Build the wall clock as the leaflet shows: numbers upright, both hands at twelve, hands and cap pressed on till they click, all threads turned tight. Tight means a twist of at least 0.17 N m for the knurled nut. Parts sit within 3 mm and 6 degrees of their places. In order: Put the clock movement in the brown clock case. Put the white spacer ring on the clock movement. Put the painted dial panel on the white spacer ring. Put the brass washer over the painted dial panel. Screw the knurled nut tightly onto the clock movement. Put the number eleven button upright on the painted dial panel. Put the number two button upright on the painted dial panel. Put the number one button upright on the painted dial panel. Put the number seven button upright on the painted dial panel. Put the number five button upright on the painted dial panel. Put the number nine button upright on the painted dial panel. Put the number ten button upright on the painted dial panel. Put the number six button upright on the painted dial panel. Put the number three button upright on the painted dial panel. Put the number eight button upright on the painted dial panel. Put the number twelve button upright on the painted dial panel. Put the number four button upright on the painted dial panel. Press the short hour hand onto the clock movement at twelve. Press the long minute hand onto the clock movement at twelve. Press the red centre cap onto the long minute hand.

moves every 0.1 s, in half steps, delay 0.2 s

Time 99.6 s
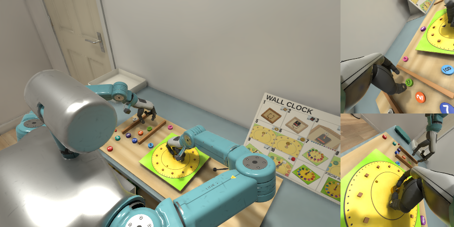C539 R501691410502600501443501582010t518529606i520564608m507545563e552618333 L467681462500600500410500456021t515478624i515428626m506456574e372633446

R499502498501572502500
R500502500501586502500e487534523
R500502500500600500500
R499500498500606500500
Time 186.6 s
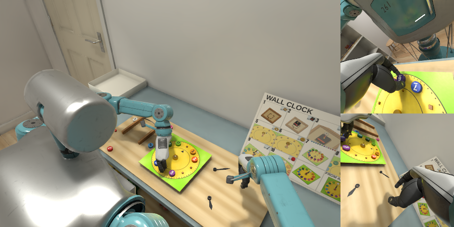C539 R557664362500600501509499600019t515523624i515571625m506544574e553613265 L487684392500600500496500600010t515470624i516435625m506455563e423639440

hold
L501502502500502500500
L501506502501508502500
L503510500501510502500
L503510500
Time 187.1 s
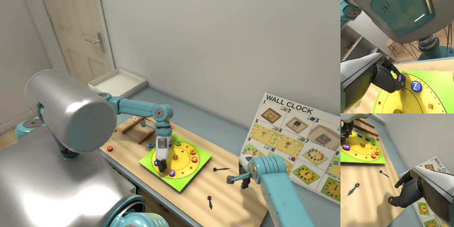C539 R558664361501600501509499600019t515523624i515571625m506544574e553613265 L487684392500600500497500600010t515470624i516435625m506455563e423639440

L500512500
L500512500
L500512500
L500508500
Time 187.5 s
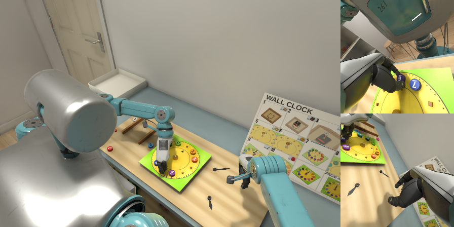C539 R558664362501600501509499600019t515523624i515571625m506544574e553613265 L488687392500600500501500600010t515470624i516435625m506455563e425640439

L500504500
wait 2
Lt501491498i501508498
Lt500498499i500502499
Lt500501500i500499500
Lt500501500i500499500
Lt500502500i500498500
Lt500502500i500497500
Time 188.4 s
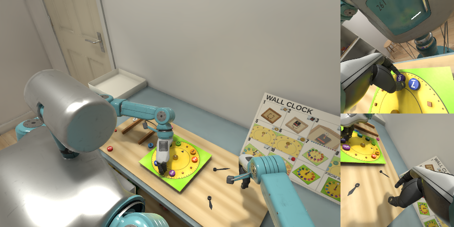C539 R558664361501600501509499600019t515523624i515571625m506544574e553613265 L488688392500600500501500600013t515472624i516434625m506455563e425641438

Lt500503500i500496500
hold
Li500496501
hold
Li500496501
hold
L500500500
hold
L500496500
L500488500
L495480504502504499500i499500500m500501503
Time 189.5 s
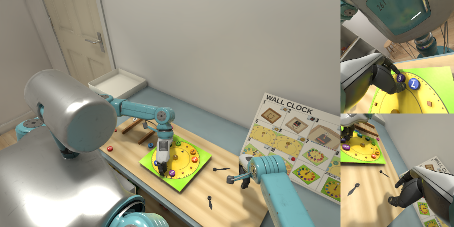C539 R558664362501600501509499600019t515523624i515571625m506544574e553613265 L488687392500600500501500600018t515475624i516429626m506455563e425641438

L480476510500512500500t500501500i499502499m500500506
L465476520500524500500m500500506
L446476532500536500500i500501500m500500506e477482516
L429478542500546500500m500501505e467480520
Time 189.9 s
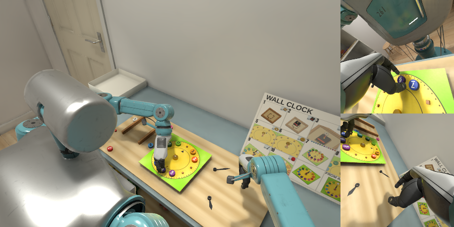C539 R558664361501600501509499600019t515523624i515571625m506544574e553613265 L485683394500600500507500600018t515476624i515429625m506456567e424639439

L414480552500556500500e459482522
L401482559500564503500m500500502e453484521
L398484561500568503500m500500502e447474520
L395488561501570502500e442448522
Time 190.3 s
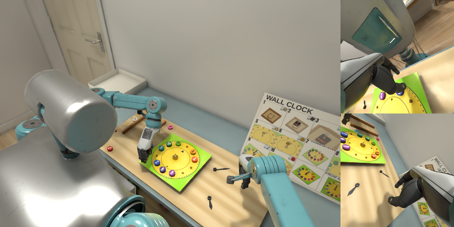C539 R558664362501600501509499600019t515523624i515571625m506544574e553613265 L469679403501600500542499591018t515476624i515429626m506457573e417635443

L394490562501570502500e436426522
L394494562500568503500e435420515
L396500562500568503500e431422508
L400506560501566502500e434428500
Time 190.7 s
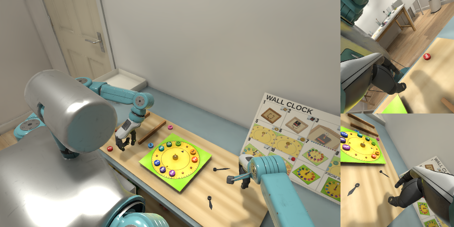C539 R558664361501600501509499600019t515523624i515571625m506544574e553613265 L447676416501600500581499559018t515476624i515429626m506457574e404625448

L412514550501556502500e438458498
L434520539500544503500e448486498
L460522523500528503500
L481520512501514502500
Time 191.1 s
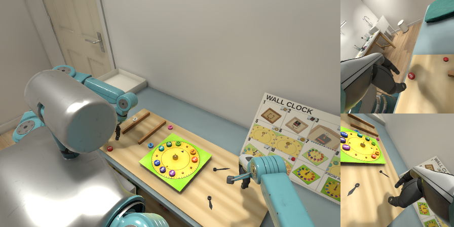C539 R558664361501600501509499600019t515523624i515571625m506544574e553613265 L427678428501600500598499519018t515476624i515429626m506457574e389612449

L492514503
hold
L500500500
hold
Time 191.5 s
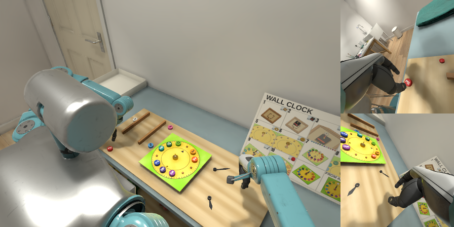C539 R558664362501600501509499600019t515523624i515571625m506544574e553613265 L423682430500600500600500510018t515476624i515429626m506457574e385613449

hold
L499512498t500502501i500499500
L495528496
L495540496t500502500
L496546498
